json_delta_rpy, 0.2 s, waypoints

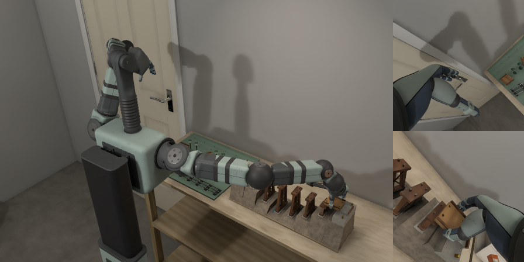R 420 -681 1024, 3 2 -100, 100 -5 3, 53, tips 13 6 104, 20 72 105, 5 72 105, -8 36 47. L 482 326 1309, 0 0 -100, -100 0 0, 81, tips 13 10 103, 18 -89 104, 3 -89 105, -11 -90 102. Base. Camera -802 -1002 2092, 66 54 -52, 60 -80 -6

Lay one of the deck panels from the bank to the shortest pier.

{"right": {"position": {"x": 0.3, "y": 0.2, "z": -9.9}, "grip": 0.48, "thumb": {"thumb_x": 0.6, "thumb_y": 17.1, "thumb_z": -1.8}, "index": {"index_x": -0.7, "index_y": -9.4, "index_z": -0.3}, "middle": {"middle_x": -0.1, "middle_y": -8.3, "middle_z": -1.1}, "ring": {"ring_x": 0.0, "ring_y": 0.0, "ring_z": -0.1}}, "left": {"position": {"x": -0.1, "y": 0.9, "z": -0.1}, "rotation": {"roll": -0.1, "pitch": -0.1, "yaw": 0.0}}, "base": {"forward": 0.0, "left": -0.9, "turn_left": 0.0}}
